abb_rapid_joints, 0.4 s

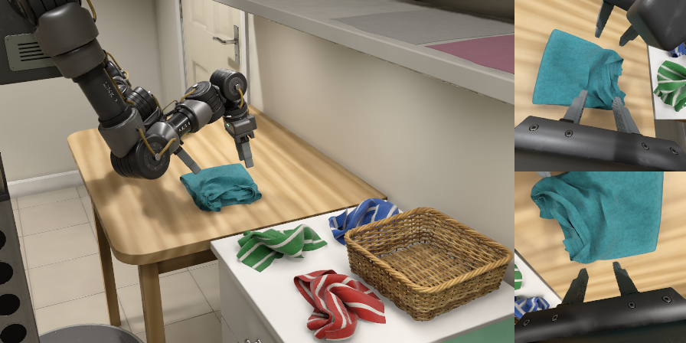R joints 17 5 -26 99 19 -106 16, 515 -172 92, 18 -5 -98, 16 99 -2, 46. L joints 33 -1 -94 98 15 -82 74, 380 -144 89, 54 -28 -79, -22 -96 20, 46. Torso joints 870. Camera -116 -1463 691, 42 81 -40, 88 -47 -2
T_ROB_R: MoveAbsJ [17.2,4.7,-26.3,99.5,18.7,-105.5,16.3], vmax, fine, tool0;
T_ROB_R: g_MoveTo 45.5;
T_ROB_L: MoveAbsJ [33.4,-0.8,-93.6,98.3,15.0,-82.4,74.4], vmax, fine, tool0;
T_ROB_L: g_MoveTo 46.0;
Set_torso [870.2];

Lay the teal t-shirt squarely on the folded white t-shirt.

T_ROB_R: MoveAbsJ [20.1,2.2,-30.7,94.9,18.6,-105.5,20.4], vmax, fine, tool0;
T_ROB_L: MoveAbsJ [29.3,2.8,-85.9,102.0,11.6,-85.7,68.5], vmax, fine, tool0;
